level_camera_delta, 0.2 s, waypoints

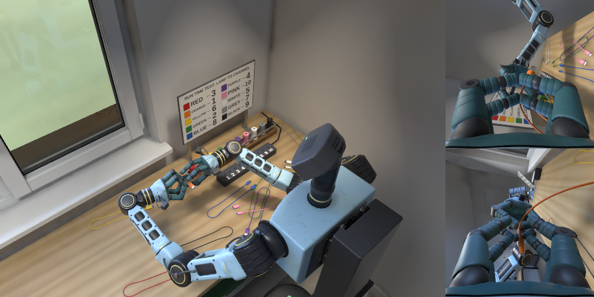R -152 1043 904, -79 4 -62, -7 99 15, 22, tips 19 -19 131, 19 19 131, -19 19 131, -19 -19 131. L -148 1038 884, 90 -2 44, 9 99 -14, 0, tips 19 4 110, 19 -6 111, -19 -5 112, -19 5 112. Base. Camera 1294, -1 70 71, 100 2 0

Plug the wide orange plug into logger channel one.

R506502500498500499501t500500500i500501500r500499500 L501500501500500500501t500492494i500512490m500514488r500486488 B500500500
